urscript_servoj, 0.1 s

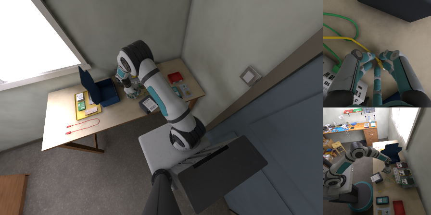R joints -17 51 92 -10 42 -48, 603 133 874, -4 -13 -99, 30 95 -14, 30, tips 0 -23 146, 21 -7 147, 14 19 147, -13 19 146, -21 -7 147. Torso joints 766. Base. Camera 1 160 1692, 41 -21 -89, -44 -90 0
servoj([-0.2900, 0.8938, 1.5990, -0.1729, 0.7316, -0.8442])
rq_move(206)
set_thumb([0.000, -0.023, 0.146])
set_index([0.021, -0.007, 0.147])
set_middle([0.014, 0.019, 0.147])
set_ring([-0.013, 0.019, 0.146])
set_little([-0.021, -0.007, 0.147])
set_torso([0.766])
set_base([0.000, 0.000, 0.0000])

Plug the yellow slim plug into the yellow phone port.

servoj([-0.2914, 0.8729, 1.6125, -0.1709, 0.7398, -0.8449])
rq_move(221)
set_thumb([0.000, -0.018, 0.145])
set_index([0.016, -0.005, 0.145])
set_middle([0.010, 0.015, 0.145])
set_ring([-0.010, 0.014, 0.145])
set_little([-0.016, -0.005, 0.145])
set_base([0.000, 0.000, -0.0001])
